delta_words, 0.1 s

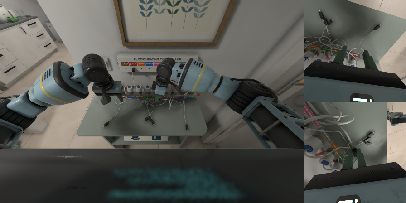R 29 453 395, -16 99 2, -14 0 -99, 13. L -189 396 340, 0 98 19, -100 0 -1, 50. Base. Head 0 51. Camera 605, 0 77 63, 100 0 0

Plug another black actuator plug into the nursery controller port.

R left 1 up 28 away 18 tipaway 1 cw 20 tipleft 3 close 12 L right 0 B500500500 E500499
